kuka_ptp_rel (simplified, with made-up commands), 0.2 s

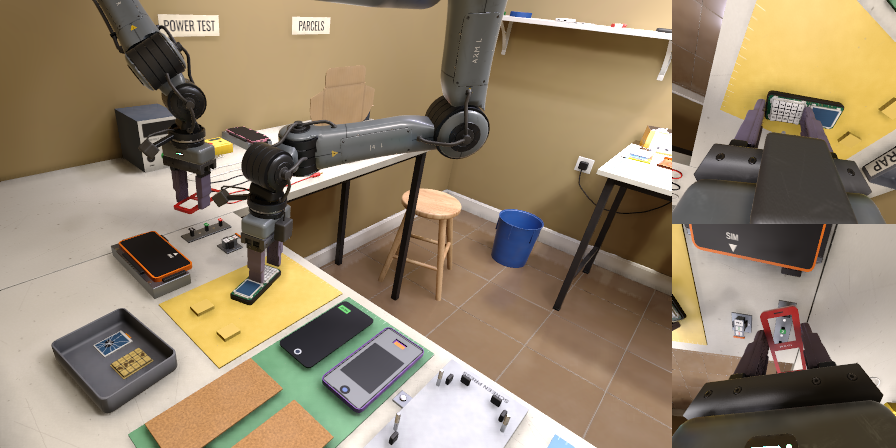R joints 68 34 -119 112 -57 -32 -36, 287 -157 92, 0 0 -100, 35 -94 1, 46. L joints -15 3 -40 98 45 -80 106, 265 62 25, 1 -2 -100, 93 35 1, 52. Torso joints 698. Base. Camera 679 599 506, -65 -58 -49, -69 72 8

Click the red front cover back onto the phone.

R: GRIP(36.6)
L: PTP_REL {A1 0.34, A2 0.61, A3 -0.78, A4 0.66, A5 0.65, A6 -0.78, A7 0.20}
L: GRIP(57.3)
